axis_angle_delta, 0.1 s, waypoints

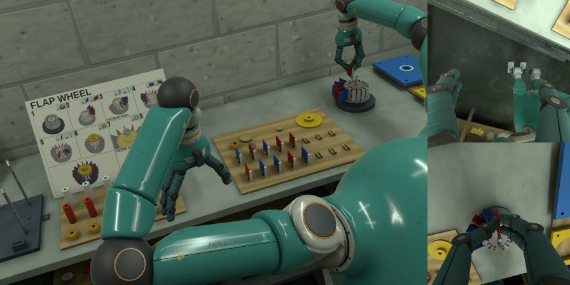R 589 -496 116, -4 -10 -99, -46 -88 10, 0, tips 0 -8 145, 12 7 146, -12 7 146. L 311 318 208, 0 0 -100, 0 -100 0, 126, tips 0 75 145, 12 -74 147, -12 -74 147. Base. Camera -270 594 777, 71 -41 -57, -57 -81 -13

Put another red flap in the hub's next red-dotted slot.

right position: 0.0 0.0 -0.1; rotation: 0.89 -0.46 -0.05 0.3; thumb: 0.0 0.9 -0.4; index: 0.0 -0.6 -0.3; middle: 0.0 -0.6 -0.3
left position: 0.0 0.0 0.0
base: 0.0 0.0 0.0
